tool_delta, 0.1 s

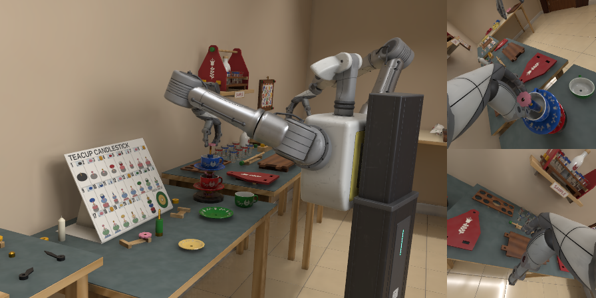R 365 239 2115, 0 100 0, -76 0 65, 104, tips 9 -10 133, 25 112 135, 7 113 135, -11 113 131. L -35 328 1860, -1 100 0, -61 -1 -79, 33, tips 14 -24 134, 26 -73 135, 7 -74 135, -11 -47 60. Base. Camera 570, 1 19 98, 100 -5 0

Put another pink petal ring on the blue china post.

R500500500 L499500503500500500485t501482496i499507499m499508497r500501500 B500500500
